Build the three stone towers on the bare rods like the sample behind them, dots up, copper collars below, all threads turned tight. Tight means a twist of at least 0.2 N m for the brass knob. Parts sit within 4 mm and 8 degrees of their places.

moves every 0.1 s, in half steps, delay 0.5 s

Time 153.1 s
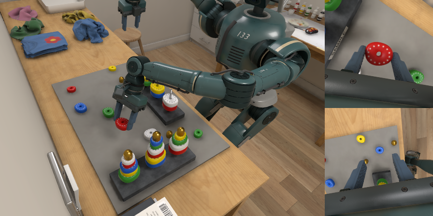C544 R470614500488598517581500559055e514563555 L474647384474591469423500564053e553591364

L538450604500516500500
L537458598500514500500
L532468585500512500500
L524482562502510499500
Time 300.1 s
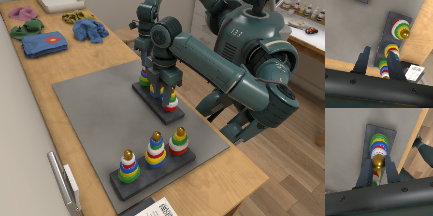C544 R490634460500600500560500580025e520554523 L505615377500600500558500418035e567585343

R499508503502460499500
R500498500500418500500
R500494500500398500500
R500496500500390500500
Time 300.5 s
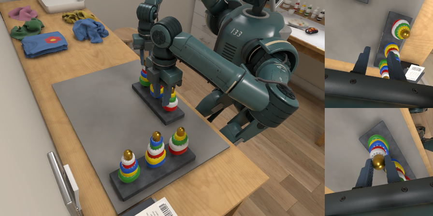C544 R490634460500600499599500514025e523551520 L505615377500600500558500418035e567584343

R500498500500388500500
R500500500498388501500
R500500500498388501500
R500500500500386500500
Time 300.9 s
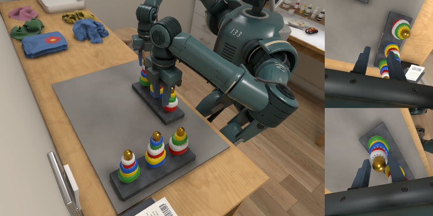C544 R490635460500600500595500532036e521553522 L505615377500600500558500418035e567585343

R500500500500386500500e485524510
R499500498499388498500
R502500499499388498500
R500502500500386500500
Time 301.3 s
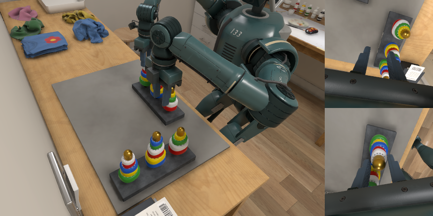C544 R490635460500600500541500591036e516559526 L505615377500600500558500418035e567585343

R500502500500386500500
R500500500500388500500e491520505
R500500500498388501500
R500500500498388501500
